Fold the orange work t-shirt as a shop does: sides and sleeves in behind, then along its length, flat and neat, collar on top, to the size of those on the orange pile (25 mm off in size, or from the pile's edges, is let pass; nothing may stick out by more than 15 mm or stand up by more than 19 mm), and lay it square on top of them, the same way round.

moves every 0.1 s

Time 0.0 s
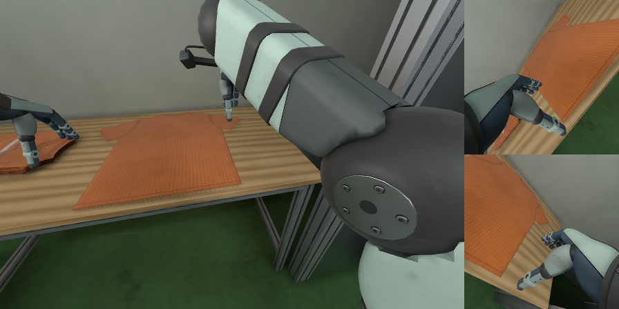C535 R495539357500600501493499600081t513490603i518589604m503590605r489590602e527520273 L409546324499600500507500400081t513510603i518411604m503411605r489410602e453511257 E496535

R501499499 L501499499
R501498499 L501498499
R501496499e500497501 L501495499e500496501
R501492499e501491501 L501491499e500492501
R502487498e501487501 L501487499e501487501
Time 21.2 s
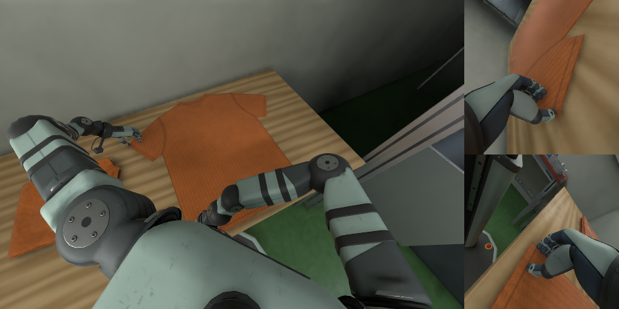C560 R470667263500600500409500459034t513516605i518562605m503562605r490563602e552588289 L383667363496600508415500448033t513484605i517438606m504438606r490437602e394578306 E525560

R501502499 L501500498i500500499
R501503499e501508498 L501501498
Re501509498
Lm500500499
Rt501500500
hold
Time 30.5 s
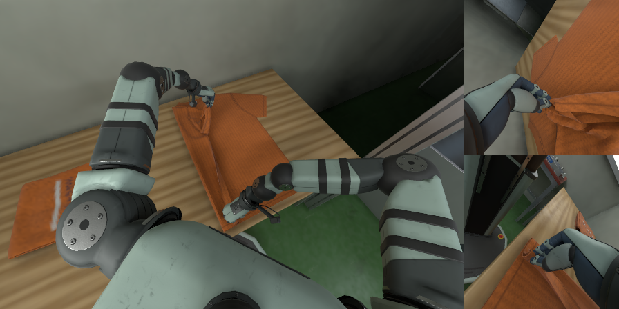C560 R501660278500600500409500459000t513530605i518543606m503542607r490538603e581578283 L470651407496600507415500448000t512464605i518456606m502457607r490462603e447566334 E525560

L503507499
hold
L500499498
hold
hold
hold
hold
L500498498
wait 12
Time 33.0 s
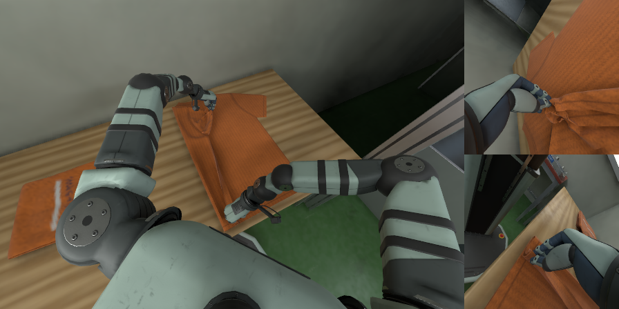C560 R501662279500600500409500459000t513530605i518543606m503542607r490538603e582579283 L471657408496600508415500448000t513464605i518456606m502457607r490462603e447573334 E525560

R501503499 L502509499
R502504499 L502509498
R502504499 L502508498
R502503499 L503508499500500500500
R502503500 L503508499
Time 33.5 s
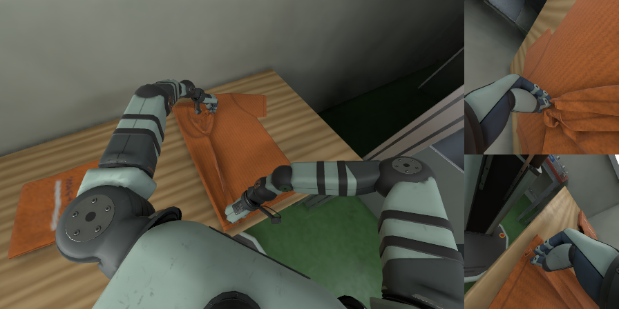C560 R502664279500600500409500459000t513530605i518543606m503542607r490538603e582580283 L472663408496600507415500448000t512463605i518456606m502457607r490462603e447580334 E525560

L502505498
hold
R500500498
hold
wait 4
R502499500t506541475i496476486m502485491 L501498498t506462475i497523487m503515491r500499500
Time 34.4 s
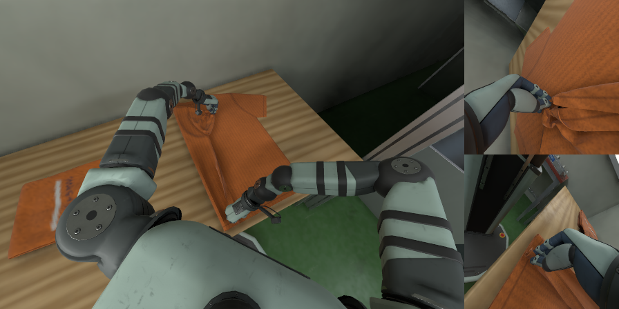C560 R502664279500600500409500459000t513530605i518543606m503542607r490538603e582581283 L472664409496600508415500448000t512463605i518456606m502457607r490462603e448583334 E525560

R503499500t503528486i498488493m501496495r499508501 L503498499t504476487i498512494m502505496r499492501
R504500500t501501498i499509500m500515500r499519501 L504499499t501505499i499491500m500485500r499481501
R504500500t500482500i499520500m500525500r498527500 L504499499t500525500i500480500m500475500r499471501
R503500501t500476500i500522499m500519499r500520499 L504499499t501528500i501477499m501479499r500479499
R503500501i500518499m500513498r501510499 L504498499t500522500r501490498
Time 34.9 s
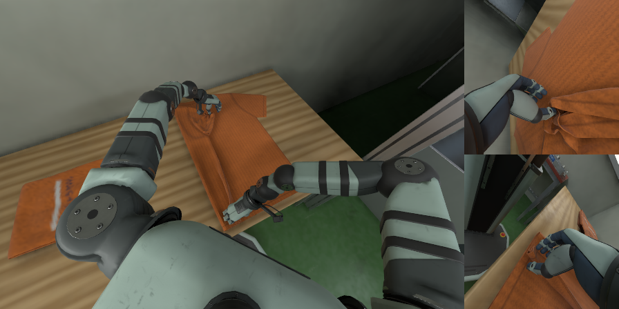C560 R504664280500600500409500459037t513515605i518564605m503564606r488565603e582580282 L474664409496600507415500448038t513485605i518435605m503434606r489434603e448585333 E525560

R503500500t500492500i500508500m500505499r502505499 L503498499t500508500i500493500r501497498
R504499500t500499500i500502500 L503498498i500499500
R504499500 L504499498
R504500500i500499500 L504498499
R503500500 L504499498
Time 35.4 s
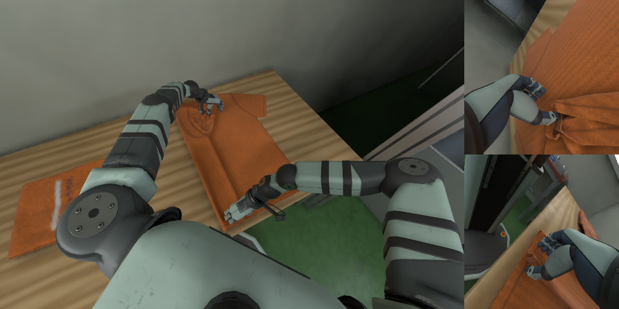C560 R506664281500600500409500459045t513511604i518568605m503568605r490568602e584580282 L475664410496600507415500448045t513489605i518432605m504432605r489432602e449587333 E525560

R503499500 L504498499
R504499500 L504498499
R504500500 L503498498
R503500501 L504498498
R503499501 L504498498
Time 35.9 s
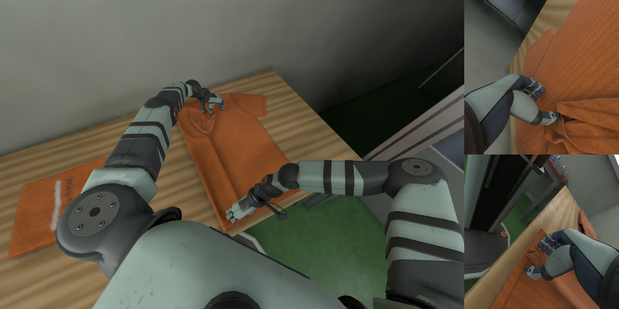C560 R507664282500600500409500459044t513511604i518568605m503568605r490568602e585579281 L477664411496600507415500448045t513489605i518432605m504432605r489432602e449589333 E525560

L502498498
hold
hold
hold
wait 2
L501498496
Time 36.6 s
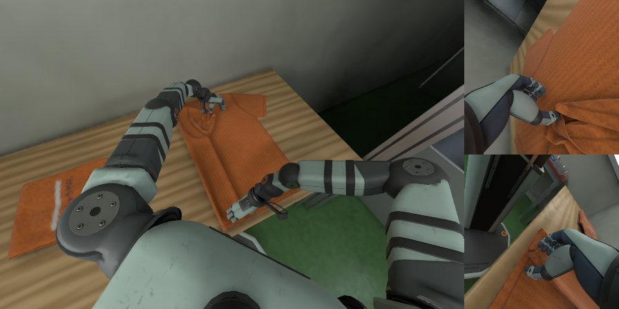C560 R507664282500600500409500459044t513511604i518568605m503568605r490568602e585579281 L477664411496600507415500448045t513489605i518432605m504432605r489432602e450590332 E525560

hold
hold
L500498496
hold
hold
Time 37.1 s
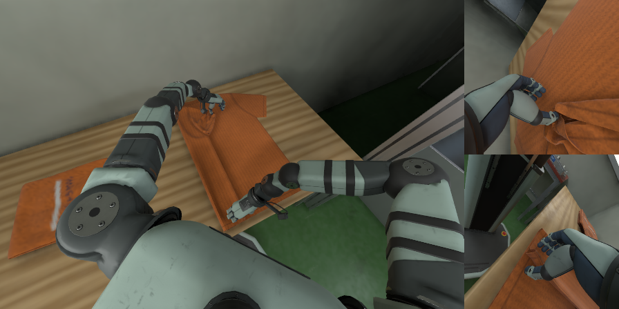C560 R507664282500600500409500459044t513511604i518568605m503568605r490568602e585579281 L477664411496600508415500448045t513489605i518432605m504432605r489432602e450588333 E525560

hold
R501500499 L501497497
R501501498 L501494497
R501502497 L501491496
R501502497 L500488495
R501502497 L499485494
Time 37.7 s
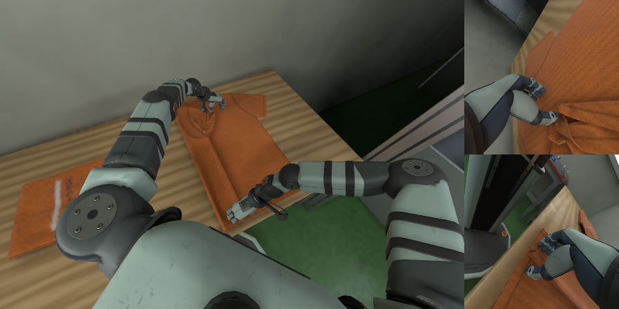C560 R508665281500600500409500459044t513511604i518568605m503568605r490568602e585579281 L478661411496600508415500448045t513489605i518432605m504432605r489432602e450583334 E525560

R501501498 L497486493
R501500499 L496488492500501500500
R502500499 L494492491499504500500
R503500500 L492496490498508500500
R504500500 L488499487498511500500
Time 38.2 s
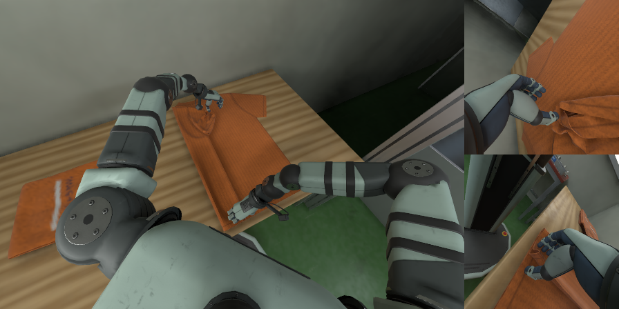C560 R508666281500600500409500459044t513511604i518568605m503568605r490568602e585580281 L475656407496600507412500453045t513489605i518432605m504432605r489432602e448576334 E525560

R505499501 L483499484498513499500
R506499501 L479499482498514499500
R507500501 L477500481497514499500
R508500502 L478500480497514499500
R509500502e505500497 L479500481498513499500
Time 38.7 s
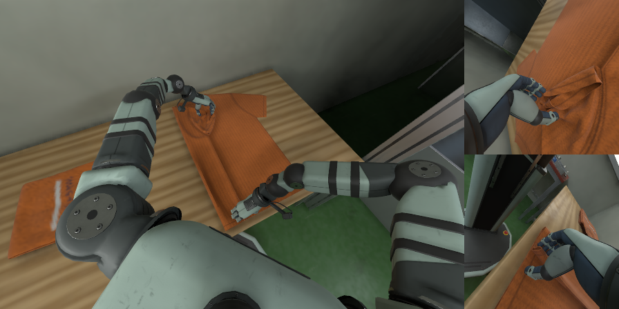C560 R512666283500600500409500459044t513511604i518568605m503568605r490568602e588579280 L464657399499600503403500477045t513489605i518432605m504432605r489432602e438584332 E525560

R510500503e506501496 L482500483498513499500
R510500503 L485501486498511499500
R511499504 L489502488499506500500
R512499504 L492504489
R513500505 L492507490500500500500
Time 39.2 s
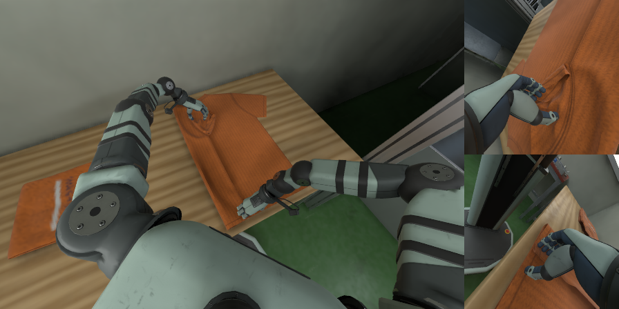C560 R517665285500600500409500459044t513511604i518568605m503568605r490568602e591578278 L456659393500600500400500492045t513489605i518432605m504432605r489432602e433588330 E525560

R513500505 L493509490
R513500506 L495509491
R512500506 L496508493
R511500504 L497508495
R509499503 L499506496
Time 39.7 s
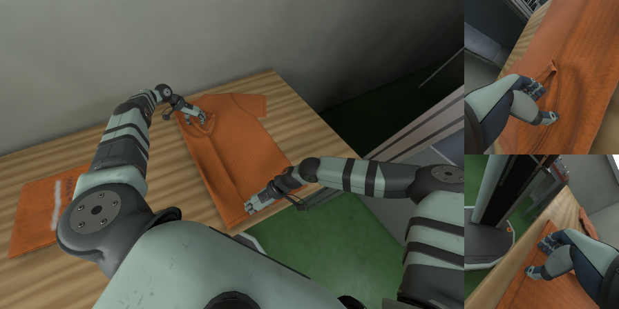C560 R524666289500600500409500459044t513511604i518568605m503568605r490568602e593576276 L452664390500600500400500492045t513489605i518432605m504432605r489432602e431591329 E525560

R505498502 L504502496
R503497501 L508500496
R503495500 L511498496
R503494501 L514498496
R504493501 L515498495e509499503
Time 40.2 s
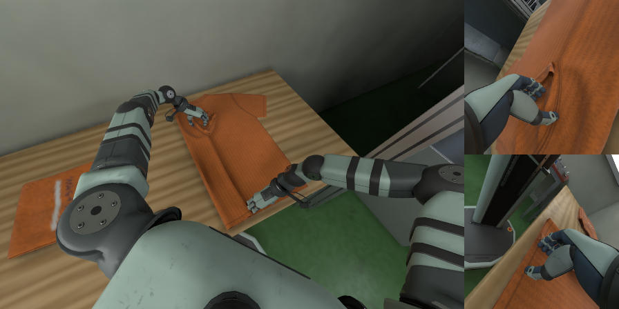C560 R526664290500600500409500459044t513511604i518568605m503568605r490568602e594574275 L456665389500600500400500492045t513489605i518432605m504432605r489432602e433590330 E525560

R504493501 L516498495
R504493500 L516498496
R504493501 L516498495
R504493501 L515498494
R504493501 L515498495
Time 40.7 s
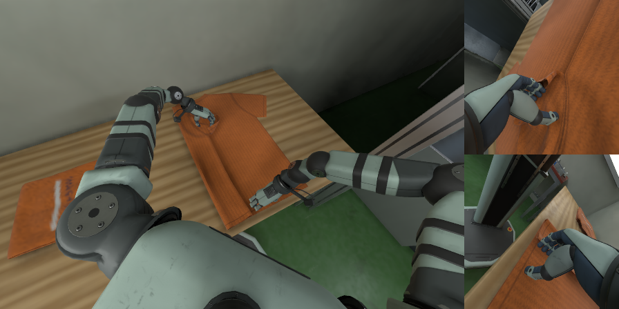C560 R528660291500600500409500459044t513511604i518568605m503568605r490568602e595571274 L465665388500600500400500492045t513489605i518432605m504432605r489432602e439586332 E525560

R504493501 L515499495
R505493500 L515499495
R505493500 L515498495
R504493500 L514498496
R504493500 L514499496
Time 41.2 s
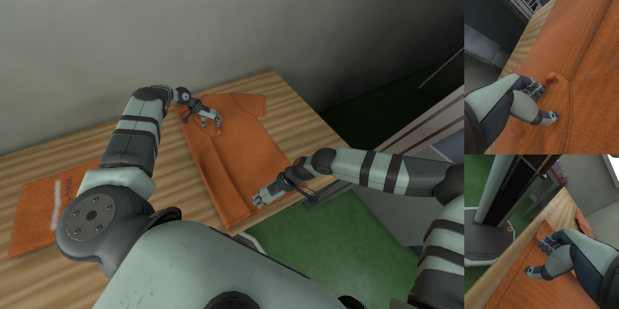C560 R530656292500600500409500459044t513511604i518568605m503568605r490568602e597568273 L472665387500600500400500492045t513489605i518432605m504432605r489432602e445582334 E525560

R504494500 L514499496
R504494500e502499498 L513499495
R505494500e504500497 L513498495
R505494500 L513498495
R504494500 L513498496
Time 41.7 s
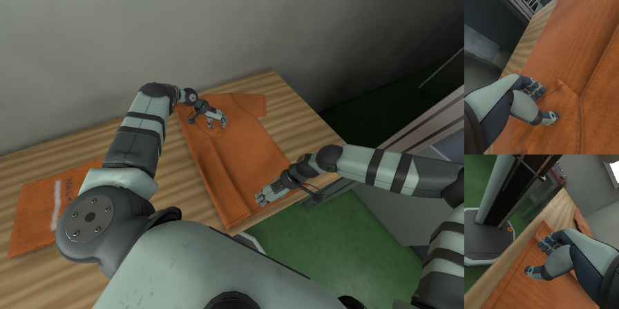C560 R532653293500600500409500459044t513511604i518568605m503568605r490568602e598567272 L479665386500600500400500492045t513489605i518432605m504432605r489432602e450579334 E525560

R504493500 L513499496
R504494500 L512499496
R505494500 L512499496
R505494499 L512498496
R504494499 L513498496
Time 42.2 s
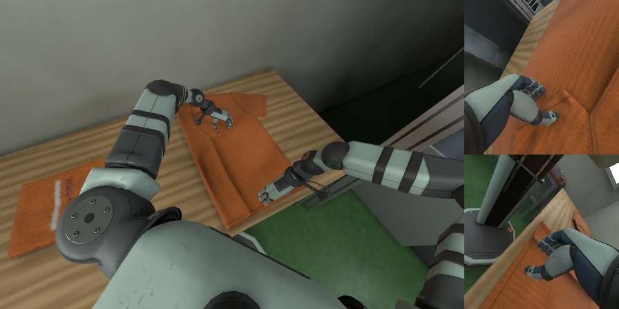C560 R534650293500600500409500459044t513511604i518568605m503568605r490568602e600564270 L486665385500600500400500492045t513489605i518432605m504432605r489432602e455577334 E525560

R504494499 L512499496
R505494499 L511498496
R505494499 L512496496
R504494499 L511491496
R504494499 L510486496
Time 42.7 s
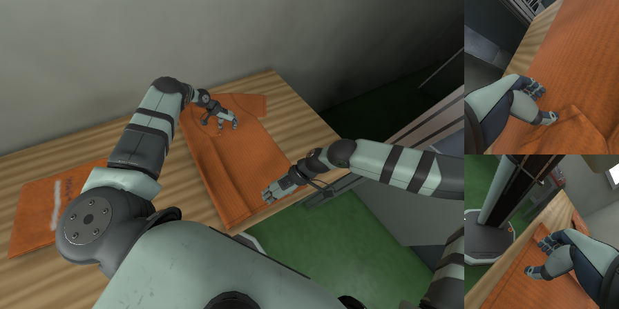C560 R537647294500600500409500459044t513511604i518568605m503568605r490568602e601562268 L492663384500600500400500492045t513489605i518432605m504432605r489432602e459574334 E525560

R504495499 L510482496
R504496499 L509481496
R504496498 L507483497
R503497498 L504487498
R501498499 L503493498
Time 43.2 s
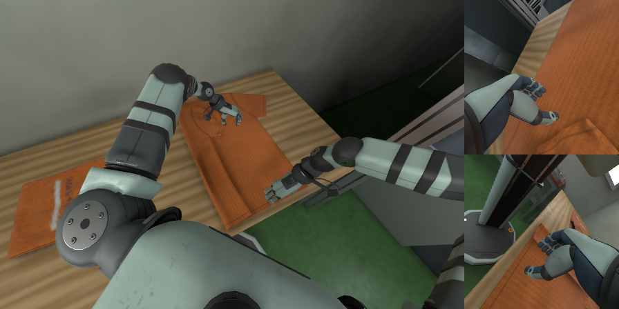C560 R538645294500600500409500459044t513511604i518568605m503568605r490568602e602560267 L496655383500600500400500492045t513489605i518432605m504432605r489432602e463566334 E525560

L501497498
hold
hold
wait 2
L500500499
hold
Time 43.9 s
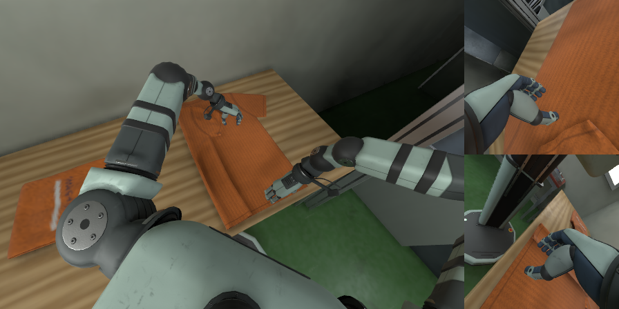C560 R538645294500600500409500459044t513511604i518568605m503568605r490568602e602560267 L497655383500600500400500492045t513489605i518432605m504432605r489432602e463566334 E525560

R499499499
L500499499
hold
hold
R495501497500499500500t500504500i500497500m500496500r500497500 L494498502500498501500t500496500i500504500m500504500r500503500
R489502496t500510499i500495499m500497499 L487497505501496501500t501489499i500505500m500503500
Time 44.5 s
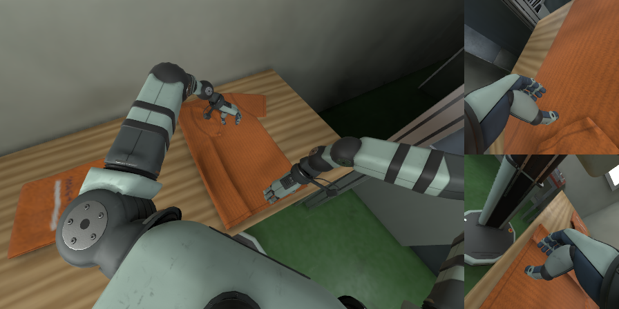C560 R537645293500600500409500458041t513513604i518566605m503566605r490567602e601560268 L495655384499600500400499490041t513487605i518434605m504434605r489434602e462566334 E525560

R482502495500498500500t500501500i500499500m500499500r500499500 L481497508503494500500t500499500i500501500m500501500r500501500
R478502495500497500500t500504500i500497500m500498500r500498500 L476497510503493501500t500496500i500502500m500502500r500501500
R475503494500497500500t500498500i500500501m500499500 L473496512503492501500t499502500i500500501m500501500
R474504493501497500500t500499500 L472495513503491501500i500501500
R474504493500497500500 L471495513503491501500t500502500
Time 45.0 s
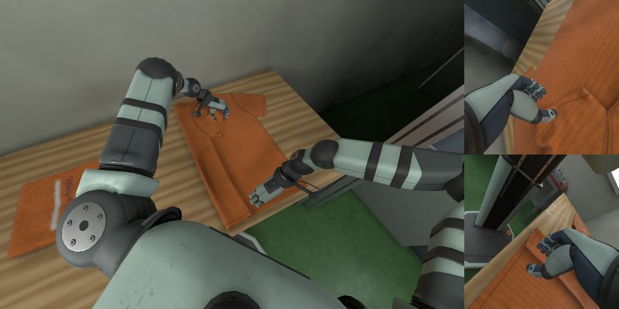C560 R524647291500600500412500453036t513515604i517564606m503564605r490564602e595562274 L481653391498600505403499476036t513485605i518437606m504436605r489435602e457564334 E525560

R474503493500497500500e486511513 L471496513504491501500
R474503493500497501500e485510512 L472496513504491501500i500499500
R475504493500497501500e483508512 L473495512503491501500
R474504493501497500500 L472495513504491502500
R474503493501497500500 L472496513504492502500
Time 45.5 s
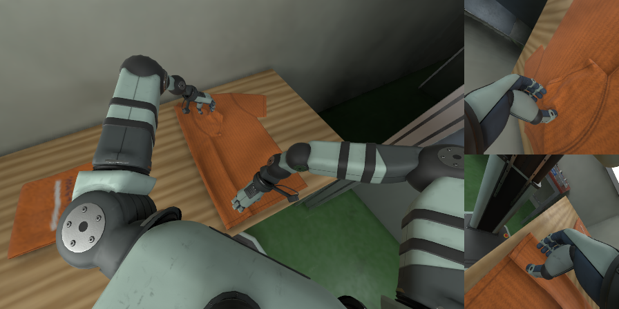C560 R511649288500600500414500449037t513515604i517564606m503564605r490564602e586566280 L467651398495599511408499461037t513485605i518436605m504436605r489435602e450562334 E525560

R476503493500497500500 L474496512503492501500
R478503495500498500500 L475496511503492501500
R482502495500498500500 L480496509503494501500
R487502495 L486497506502496501500
R494501497 L493498502
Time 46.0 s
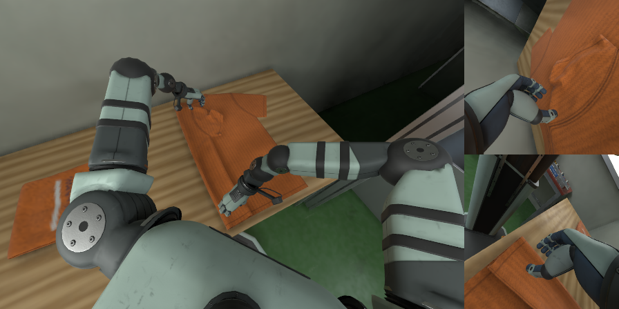C560 R500651285500600499416500445037t513515604i517564606m503564605r490564602e577569285 L454650405491599515414500450037t513485605i518436605m504436605r489435602e444563333 E525560

L499498500501499500500
hold
hold
hold
hold
B502498499
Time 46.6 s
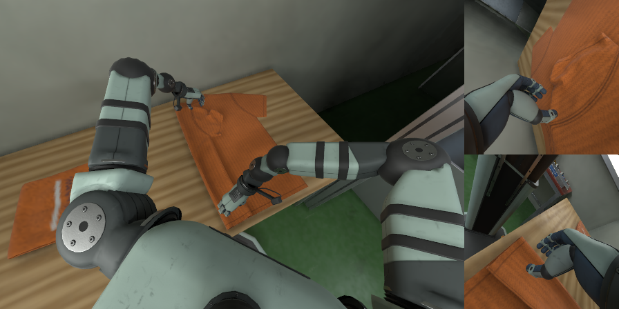C560 R500651285500600499416500445037t513515604i517564606m503564605r490564602e576569285 L454650405491598515414500449037t513485605i518436605m504436605r489435602e444563333 E525560

B509494496
B518488493
R503500500 B527481489
R504500501500500501500 L504500500 B535475486
R503500500 B541471483
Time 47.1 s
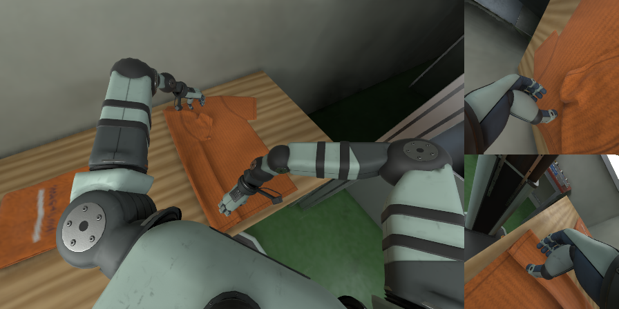C560 R501651286500600500416500445037t513515604i517564606m503564605r490564602e578569285 L455650405492598515414500449037t513485605i518436605m504436605r489435602e445564334 E525560

B546467481
B548466480
B549466480
B547467480
B544468482
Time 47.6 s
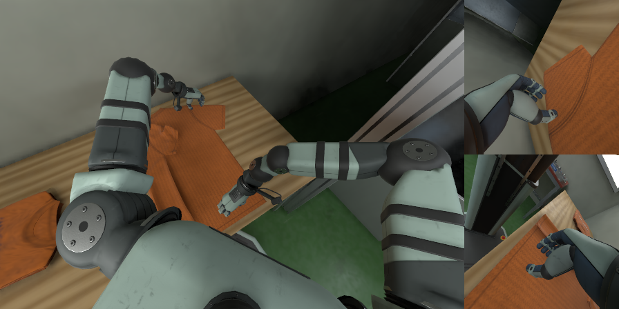C560 R500651285500600500416500445037t513515604i517564606m503564605r490564602e576569285 L454650405491598515414500449037t513485605i518436605m504436605r489435602e443563333 E525560

B539472484
B532477486
L499498497500500500500 B524483489
B516489494
L498499497
